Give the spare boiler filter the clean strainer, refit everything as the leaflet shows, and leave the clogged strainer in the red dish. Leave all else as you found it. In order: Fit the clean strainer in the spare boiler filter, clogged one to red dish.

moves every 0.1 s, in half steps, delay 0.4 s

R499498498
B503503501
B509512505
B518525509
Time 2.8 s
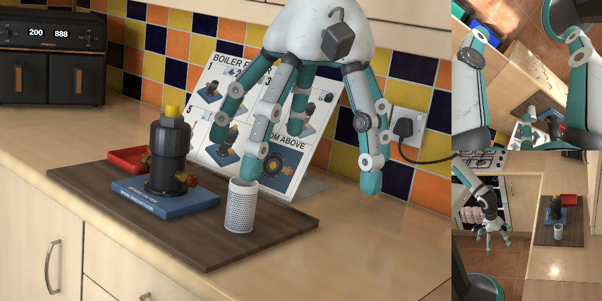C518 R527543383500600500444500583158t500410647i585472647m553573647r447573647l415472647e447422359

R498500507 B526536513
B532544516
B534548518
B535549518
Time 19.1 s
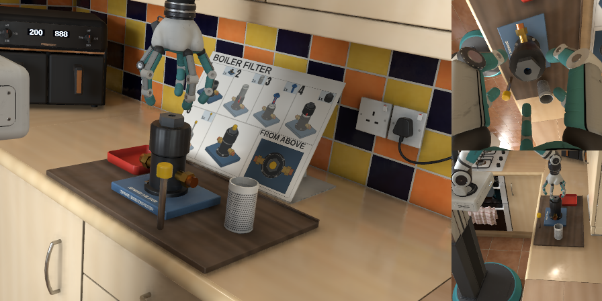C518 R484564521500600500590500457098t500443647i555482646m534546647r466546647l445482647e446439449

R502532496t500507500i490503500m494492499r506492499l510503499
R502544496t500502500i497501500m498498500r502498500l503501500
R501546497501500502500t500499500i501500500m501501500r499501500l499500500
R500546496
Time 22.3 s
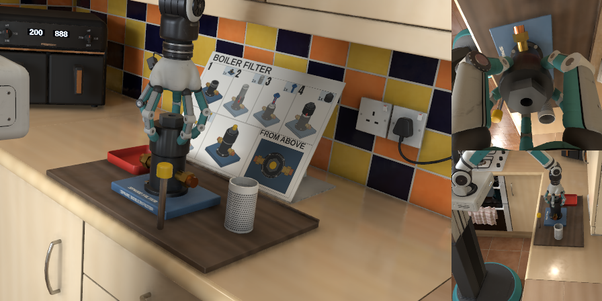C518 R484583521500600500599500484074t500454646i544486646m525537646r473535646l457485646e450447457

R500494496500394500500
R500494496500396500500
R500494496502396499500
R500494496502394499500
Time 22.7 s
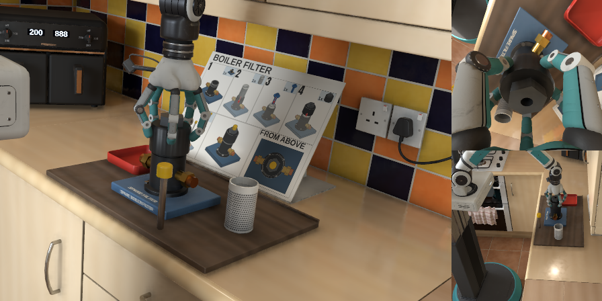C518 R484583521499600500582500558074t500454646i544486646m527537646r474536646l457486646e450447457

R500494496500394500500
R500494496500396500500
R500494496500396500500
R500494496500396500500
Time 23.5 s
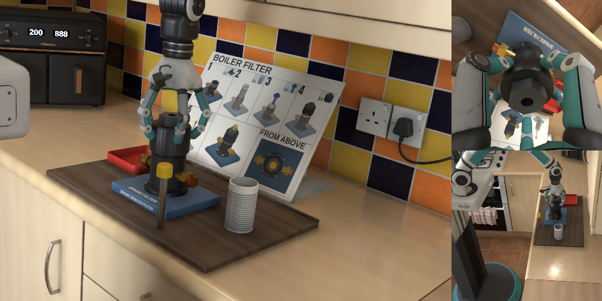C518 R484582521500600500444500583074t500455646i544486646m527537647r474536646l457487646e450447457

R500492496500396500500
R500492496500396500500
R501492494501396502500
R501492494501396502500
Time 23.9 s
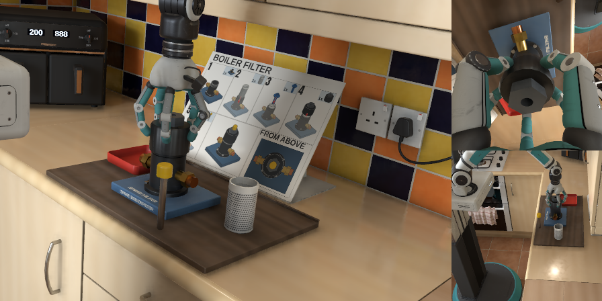C518 R484582521500600500402500520074t500455646i544486646m527537647r474536646l457486646e450447457

R501492497503400501500
R501492497502434499500
R501492497500474500500
Ri470510488m484472487r519475488l530510488
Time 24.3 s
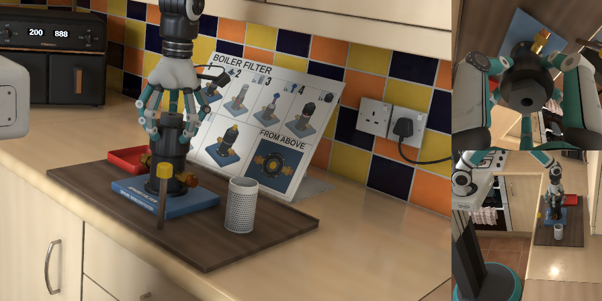C518 R484582521500600500415499447074t500455646i544486646m526537647r473536646l457486646e450447457

hold
Rt500518495i475508492m487477491r515480492l524508492
Rt500507499i490503498m495491498r506492498l510503498
Rt500499500i500501500m499500500r499500500l500499500
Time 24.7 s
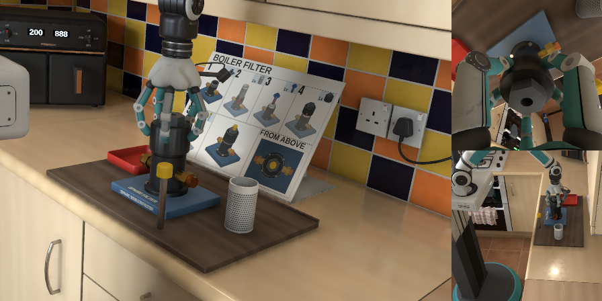C518 R484582521500600500435500424074t500455646i544486646m527537647r474536646l457486646e450447457

Ri501500500m500501500
Rr500500499l500499500
Rt500500499i501500500m501500500r500500499l500500499
Rt500498500i502499500m501501500r499501500l498499500
Rt500494500i505499500m504504500r497504500l495498500
Ri504499500m504504499r497505500
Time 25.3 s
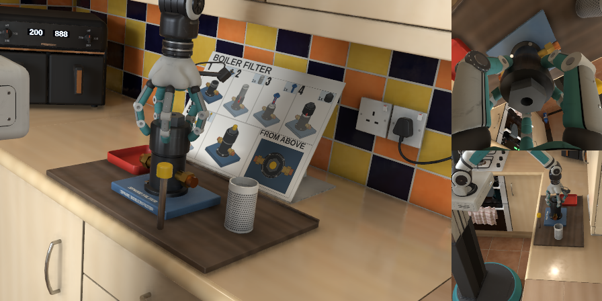C518 R484582521500600500435500424079t500453646i546485647m527539647r472538647l455485647e450447457

R500498496t500497500m502502499r498503500l497499500
R500498496500504500500
R500498496500538500500
R500498496500580500500
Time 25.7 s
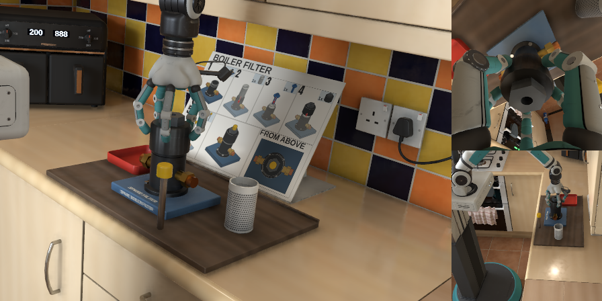C518 R484581521500600500434500424085t500449646i548485647m529541647r470540646l452484647e450447457

R499498498500602500500
R499498498500606500500
R498498497500606500500
R500498496500606500500
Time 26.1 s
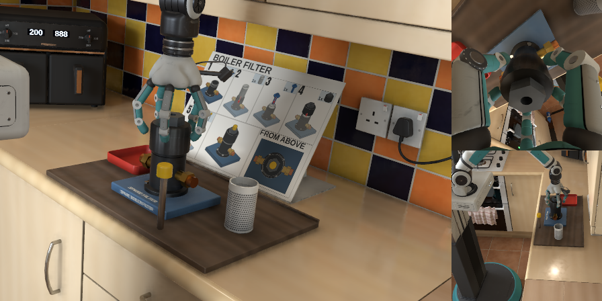C518 R484581521500600500421500438089t500447646i550484647m531542646r469542646l450484647e450447457

R501498497500606500500
R501498497500606500500
R501498497500606500500
R500498496500606500500
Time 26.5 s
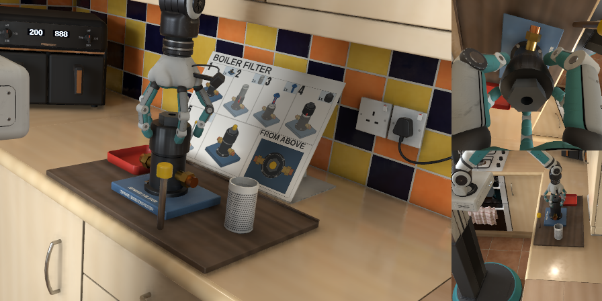C518 R484581521500600500401500512089t500447646i550484647m531542646r469542646l450484647e450447457

R500498496500606500500
R499498498500606500500
R499498498500606500500
R501498497500606500500
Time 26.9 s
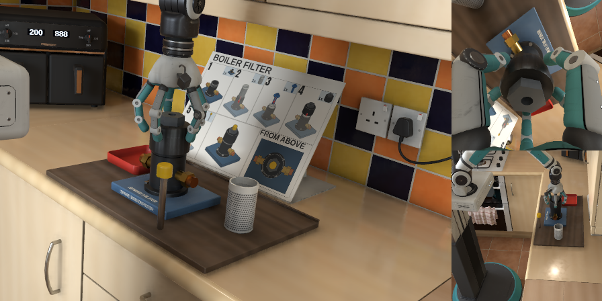C518 R484581521500600500438500578089t500447646i550484647m531542646r469542646l450484647e450447457

R500498496500606500500
R500498496501606502500
R500498496501606502500
R501498497500606500500
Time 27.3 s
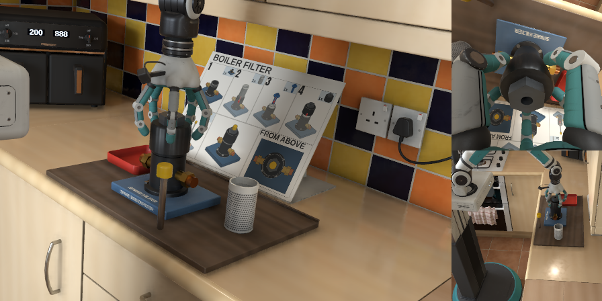C518 R484582521500600500511500599089t500447646i550484647m531542646r469542646l450484647e450447457

R499498498500606500500
R499498498500606500500
R500498496500606500500
R500498496500606500500
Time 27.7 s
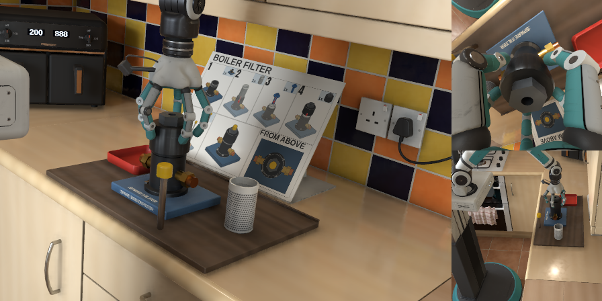C518 R484582521499600500578500562089t500447646i550484647m531542646r469542646l450484647e450447457

R501498497500606500500
R501496497500606500500
R501498497500606500500
R498498497500606500500
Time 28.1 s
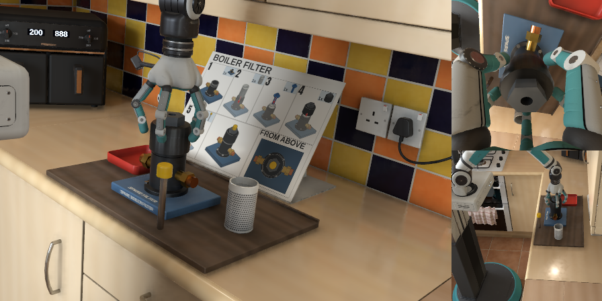C518 R484582521500600500599500489089t500447646i550484647m531542646r469542646l450484647e450447457

R498498497500606500500
R500498496500606500500
R501498497500606500500
R501498497500584500500
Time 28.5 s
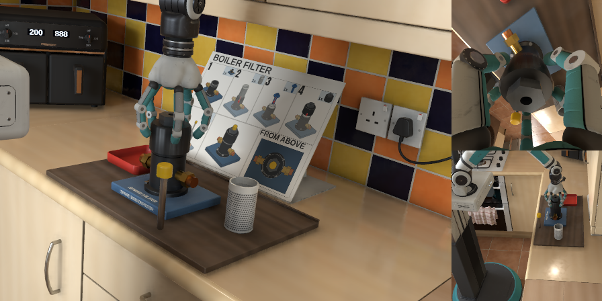C518 R484582521500600500563500422089t500447646i550484647m531542646r469542646l450484647e450447457

R499498498500542500500
hold
hold
Rt500503500i497501500m498497500r502497500l503501500
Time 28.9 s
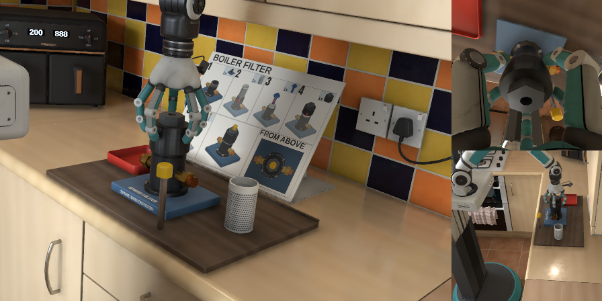C518 R484582521499600500491500400089t500447646i550484647m531542646r469542646l450484647e450447457

Rt500505500i495501500m497496500r503496500l505502500
Rr503496500
Rt500505500i495501500m497496500r503496500l505502500
Rt500504500i495502500m497496500r503496500l505502500
Rt500504500i495502500m500500501r500501500l501500500
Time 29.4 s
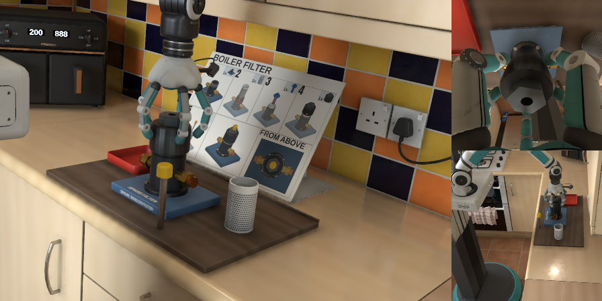C518 R484582521499600500481500402086t500449646i549484647m530541646r470541646l452484647e450447457

Rt500507498i489504497m494491498r507491497l511504497
Rt500515496i478507493m486481493r514481493l523508493
R500498496t500522492i469510487m480473487r520473487l532510487
Rt500521493i470509488m481474488r519474488
R500496496500476500500r518474489l530511488
R500496496500436500500m482475489
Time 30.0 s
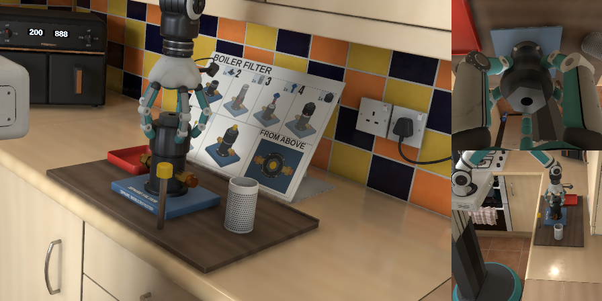C518 R484582521499600500481500402076t500455646i543486646m527537646r473538646l457486646e450447457

R500496496502406499500
R500496496502394499500
R500496496500392500500
R501496497500394500500
R501494497500394500500
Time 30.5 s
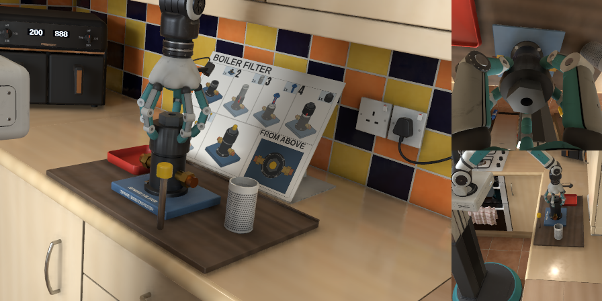C518 R484582521500600500511500401075t500455646i543486646m527536646r473537646l457485646e450447457

R500494496502394499500
R500496496503394501500
R500494496501394502500
R501494497500394500500
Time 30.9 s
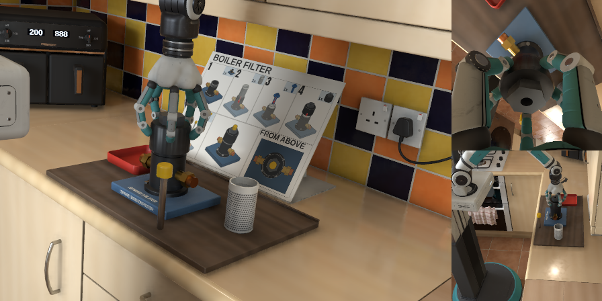C518 R484582521500600500578500438075t500455646i543486646m527536646r473537646l457485646e450447457

R501494497502394499500
R500494496503394501500i471510488m481476488r517474489
R500494496500394500500
R501494497500392500500
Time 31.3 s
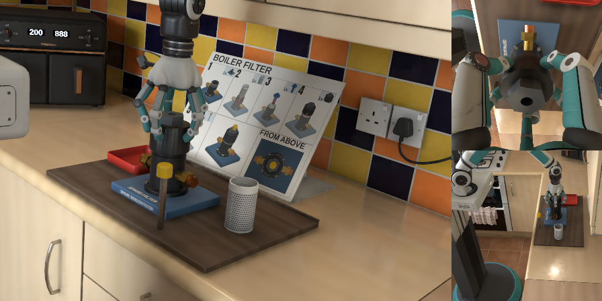C518 R484582521499600500599501511075t500455646i543486646m527536646r473537646l457486646e450447457

R501494497501392502500
R500494496501394502500
R501494497500394500500
R501494497500394500500
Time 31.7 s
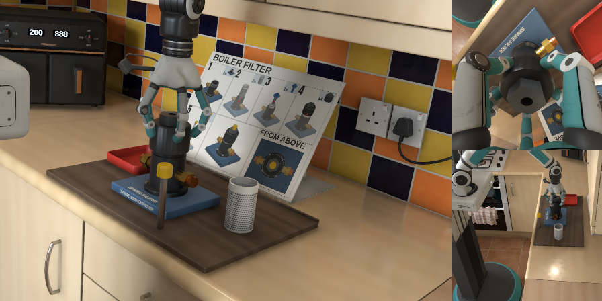C518 R484582521500600500563500578075t500455646i543486646m527537646r473537646l457486646e450447457

R501494497501394502500
R501494497501394502500
R501494497500394500500
R500494496500394500500
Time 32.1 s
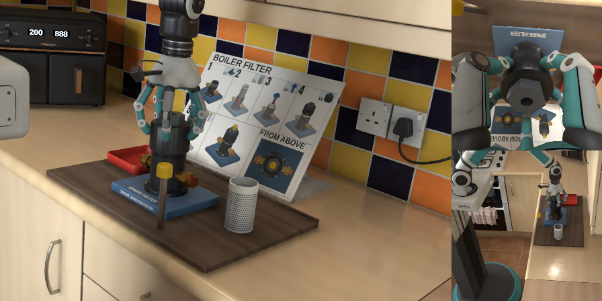C518 R484581521500600500489500599075t500455646i543486646m526537646r473537646l457485646e450447457

R500494496500394500500l529512488
R501494497500394500500
R501494497500392500500
R501494497500392500500
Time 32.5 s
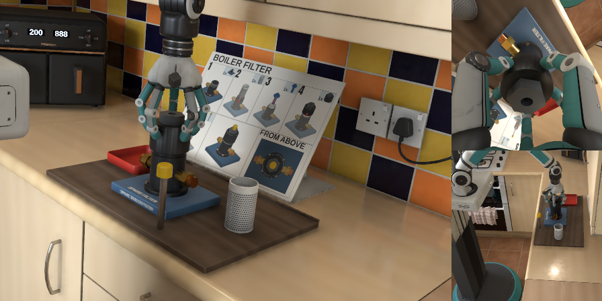C518 R484581521500600500422500563075t500455646i543486646m526537646r473537646l457485646e450447457

R500494496500394500500
R500494496500394500500
R500494496500404500500
R500494496500442500500
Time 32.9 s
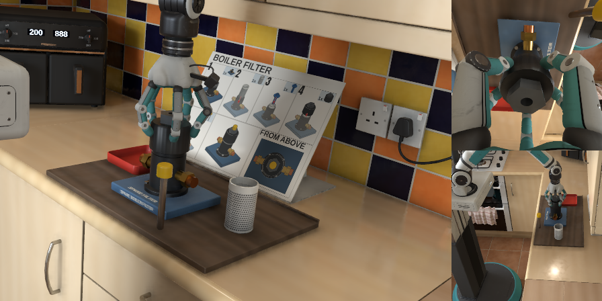C518 R484581521500600500401500489075t500455646i543486646m526537646r473537646l457486646e450447457

R500494496500480500500
hold
R500494496500500500500i471508489l529513488
hold
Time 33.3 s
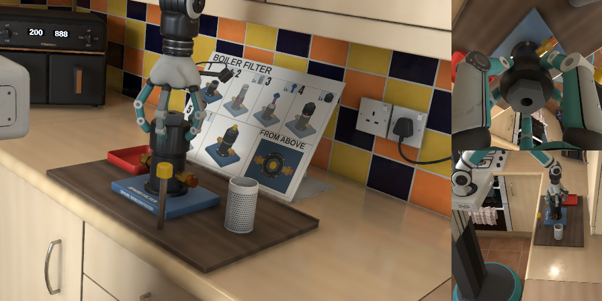C518 R484581521500600500432500427075t500455646i543486646m526537646r473537646l457486646e450447456

hold
Rt500515496i479506493m487482493r513481494l521510493
Rt500504499i494502499m496495499r504494499l507503499
Rt500499500i501500500m500501500r499500500l500500501
Rl499500500
Rm500501500r500501500
Rt500500499i501500500l500500499
Rt500497500i503499500m502502500r499502500l498500500
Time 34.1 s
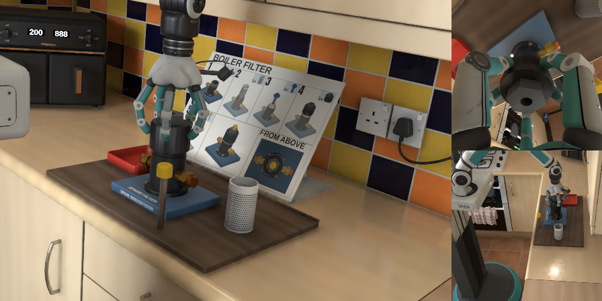C518 R484581521499600500434500424077t500453646i544486646m527537646r472538646l455485647e450446456

Rt500495500i506498500m503504500r498504500l496499500
Ri504499500l496499500
Rr499502500
R499498498500510500500i501500500l499500500
R499498498500548500500
R501498497500584500500
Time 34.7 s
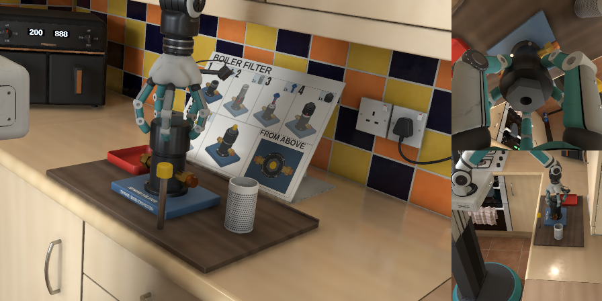C518 R484581521500600500435500424085t500449646i548484646m529541646r470541646l452484647e450446456

R501498497500602500500
R501498497500606500500
R498498497500606500500t500500501
R500498496500606500500
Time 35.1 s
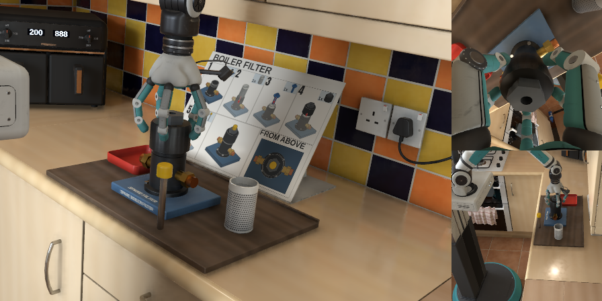C518 R484581521500600500419500442088t500448646i549484646m530542646r470542646l450484647e450447456

R501498497500606500500
R501498497500606500500
R499498498500606500500
R498498497500606500500
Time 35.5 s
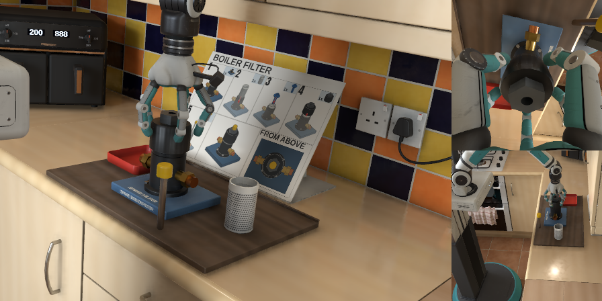C518 R484581521500600500401500515088t500447647i549484646m530542646r470542646l450484647e450446456

R500498496500606500500
R500498496500606500500
R501498497501606502500
R501498497501606502500
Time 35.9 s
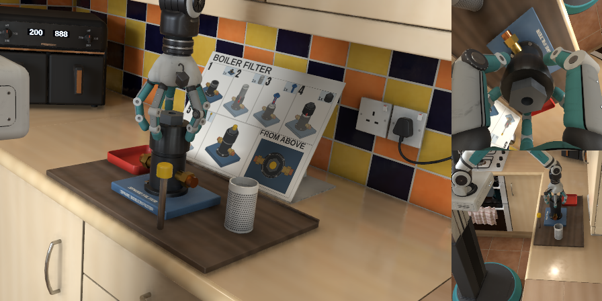C518 R484581521500600500441500580088t500448647i549484646m530542646r470542646l450484647e450447456

R501498497498606501500
R498496497498606501500
R499498498500606500500
R501498497500606500500
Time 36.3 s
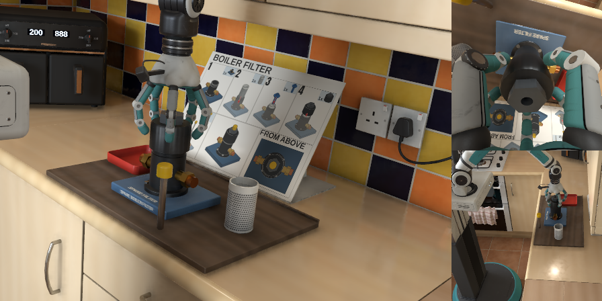C518 R484581521500600500515500599088t500448647i549484646m530542646r470542646l450484647e450447456

R501498497500606500500
R500498496500606500500
R500498496500606500500
R501498497500606500500
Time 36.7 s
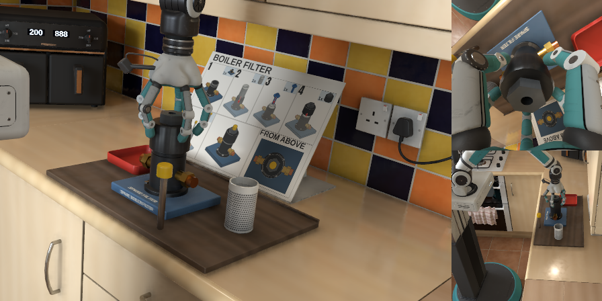C518 R484581521500600500580501560088t500448647i549484646m530542646r470542646l450484647e450447457

R501498497500606500500
R498498497500606500500
R498498497500606500500
R501496497500606500500
